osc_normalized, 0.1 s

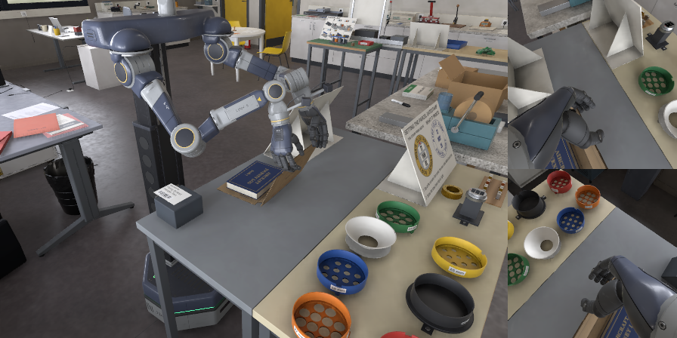R 594 -18 207, 28 54 -79, 19 -84 -51, 42, tips 15 19 124, 21 74 125, 4 76 125, -12 78 122, -28 81 109. L 595 129 208, 31 -43 -85, -15 -90 40, 49, tips 15 -18 124, 21 -80 125, 4 -84 125, -12 -87 122, -27 -87 110. Base. Camera 1012 -898 730, -48 72 -50, 83 56 1

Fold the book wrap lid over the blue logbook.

[-0.120, -0.002, 0.048, 0.000, 0.000, 0.000, 0.07, 0.000, 0.000, 0.000, 0.000, -0.001, -0.008, 0.000, 0.008, -0.002, 0.000, 0.000, 0.000, 0.000, 0.000, 0.000, -0.125, 0.002, 0.041, 0.000, 0.000, 0.000, -0.26, 0.000, 0.000, 0.000, 0.000, 0.000, 0.000, 0.000, 0.000, 0.000, 0.000, 0.000, 0.000, -0.006, -0.007, -0.006, 0.000, 0.000, 0.000]
